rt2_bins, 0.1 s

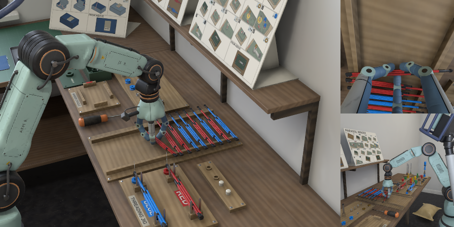R 473 132 22, 1 0 -100, 32 95 0, 18, tips 0 -15 146, 14 7 146, -18 11 147. Base. Camera 73 -1149 952, 29 80 -53, 93 -36 -4

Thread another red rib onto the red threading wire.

0 128 128 131 128 128 128 251 128 128 128 128 128 128 128 128 128 128 128 128
